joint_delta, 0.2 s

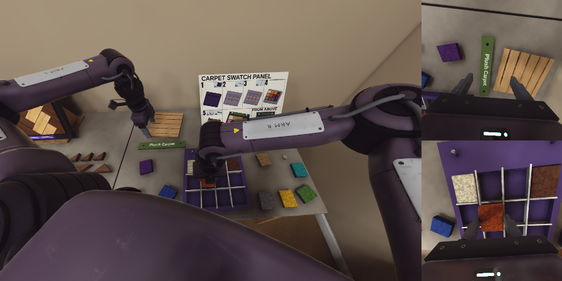R joints 98 -7 -109 104 -65 0 -5, 308 116 886, 3 9 -100, 44 -90 -7, 54. L joints 117 81 -122 103 -84 3 47, 411 444 941, 0 0 -100, 90 44 0, 85. Torso joints 734. Base. Head 22 55. Camera 123 30 1435, 54 21 -82, 37 -93 0

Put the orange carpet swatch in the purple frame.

R487499496495499489495488 L496500497499507498500500 T504 B500500500
